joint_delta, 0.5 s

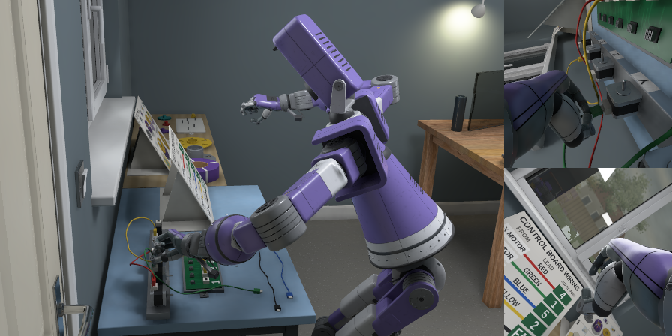R joints 90 115 -70 123 20 3 54, 467 -424 335, 71 -7 -70, 65 44 62, 14, tips 17 27 106, 17 67 108, 7 43 74, -10 40 66. L joints 92 72 -101 110 -47 -24 54, 566 271 100, 86 25 -44, -31 95 -8, 0, tips 16 -38 107, 19 -51 108, 7 -44 74, -10 -41 66. Torso joints 402. Base. Camera 0 1576 843, 20 -92 -32, -97 -22 3

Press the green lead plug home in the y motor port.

R496499506501500497501501t499500500i500501500m500500500r500500500 L477493507485466500529500t502494496i502507495m500500495r500500495 B500500500
